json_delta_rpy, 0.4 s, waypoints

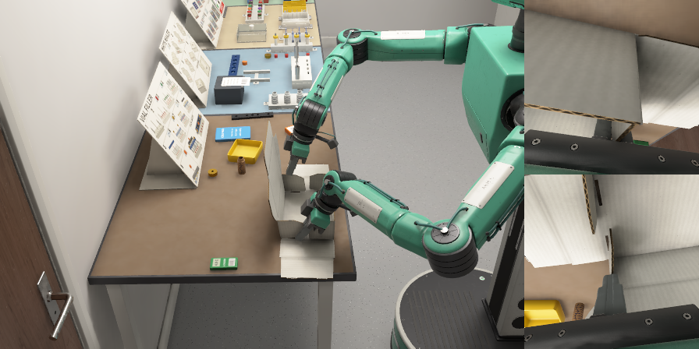R 673 -1 86, 31 -1 -95, 1 100 -1, 0. L 647 222 18, 52 -1 -86, 2 100 0, 3. Base. Camera 657 1409 1075, 6 -81 -58, -100 -4 -5

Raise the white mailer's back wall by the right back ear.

{"right": {"position": {"x": -10.7, "y": -46.2, "z": 10.3}, "rotation": {"roll": -0.2, "pitch": 6.3, "yaw": 1.8}}, "left": {"position": {"x": 0.8, "y": 2.1, "z": -7.4}, "rotation": {"roll": 0.2, "pitch": -0.1, "yaw": 0.5}, "grip": 0.00}, "base": {"forward": 0.1, "left": 0.0, "turn_left": 0.0}}
